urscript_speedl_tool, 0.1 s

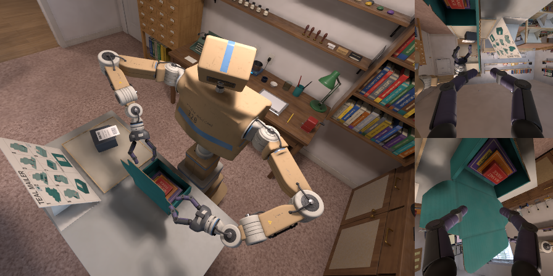R -176 830 458, 26 71 -66, 96 -23 13, 61, tips 0 -40 146, 0 38 146. L -8 738 228, -81 31 50, -53 0 -85, 23, tips 0 20 146, 0 -20 147. Base. Camera 1932, 12 79 59, 99 -15 0

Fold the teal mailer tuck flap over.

speedl(in_tool([-0.016, -0.049, -0.088, -0.35, -0.26, -0.38]), a=5) # right
rq_move(167) # right
set_thumb([0.000, 0.000, 0.000]) # right
set_index([0.000, 0.000, 0.000]) # right
speedl(in_tool([-0.003, -0.007, 0.012, 0.03, 0.01, 0.00]), a=5) # left
rq_move(208) # left
set_thumb([0.000, 0.000, 0.000]) # left
set_index([0.000, 0.000, 0.000]) # left
set_base([0.000, 0.000, 0.00])
